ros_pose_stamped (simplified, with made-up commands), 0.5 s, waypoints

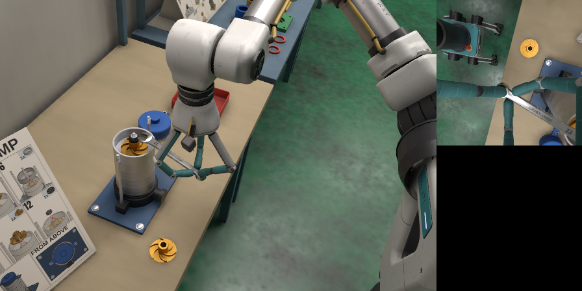R 446 -62 954, -10 4 -99, 94 -33 -11, 10, tips 0 -11 166, 10 5 167, -11 5 167. Base. Camera 328 430 1573, 12 -69 -71, -95 -29 12
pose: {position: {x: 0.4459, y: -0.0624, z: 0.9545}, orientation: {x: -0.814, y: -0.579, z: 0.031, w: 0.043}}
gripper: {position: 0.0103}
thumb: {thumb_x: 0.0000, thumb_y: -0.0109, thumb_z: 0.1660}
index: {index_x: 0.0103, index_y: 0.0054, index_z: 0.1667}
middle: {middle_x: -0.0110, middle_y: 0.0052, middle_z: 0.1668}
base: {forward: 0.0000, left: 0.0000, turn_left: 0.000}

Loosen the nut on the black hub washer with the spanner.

pose: {position: {x: 0.4634, y: -0.0661, z: 0.9503}, orientation: {x: -0.805, y: -0.591, z: 0.037, w: 0.048}}
gripper: {position: 0.0000}
thumb: {thumb_x: 0.0000, thumb_y: -0.0119, thumb_z: 0.1669}
index: {index_x: 0.0046, index_y: 0.0051, index_z: 0.1638}
middle: {middle_x: -0.0058, middle_y: 0.0041, middle_z: 0.1636}
base: {forward: -0.0001, left: 0.0000, turn_left: 0.000}
